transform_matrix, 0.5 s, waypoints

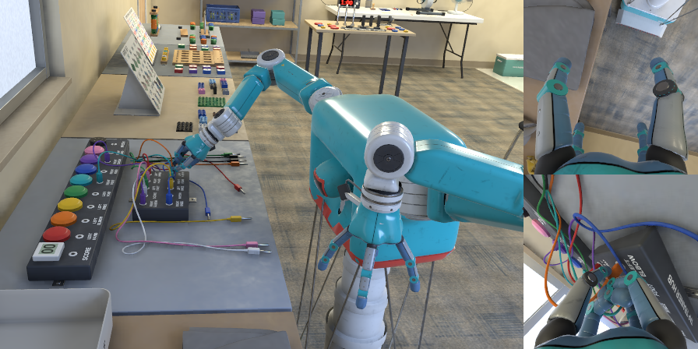R 485 -397 848, 73 -8 -68, 0 99 -13, 8, tips 0 -8 126, -12 0 96, 0 13 122, 18 0 75. L 233 458 1025, 0 0 -100, -50 -87 0, 126, tips 0 73 123, 73 0 123, 0 -73 123, -73 0 123. Base. Camera 577 1105 1506, -22 -89 -41, -98 21 6
right matrix: -0.686 -0.002 0.727 0.485 -0.093 0.992 -0.085 -0.397 -0.721 -0.126 -0.681 0.848; gripper: 0.008; thumb: 0.000 -0.008 0.126; index: -0.012 0.000 0.096; middle: 0.000 0.013 0.122; ring: 0.018 0.000 0.075
left matrix: 0.865 -0.502 -0.002 0.233 -0.502 -0.865 -0.001 0.458 -0.001 0.002 -1.000 1.025; gripper: 0.126; thumb: 0.000 0.073 0.123; index: 0.073 0.000 0.123; middle: 0.000 -0.073 0.123; ring: -0.073 0.000 0.123
base: 0.000 0.000 0.000

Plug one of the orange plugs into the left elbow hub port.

right matrix: -0.690 -0.004 0.724 0.485 -0.094 0.992 -0.084 -0.397 -0.718 -0.126 -0.685 0.844; gripper: 0.041; thumb: 0.000 -0.036 0.128; index: -0.018 0.000 0.084; middle: 0.000 0.017 0.123; ring: 0.017 0.000 0.080
left matrix: 0.865 -0.502 -0.003 0.234 -0.502 -0.865 -0.001 0.458 -0.002 0.002 -1.000 1.025
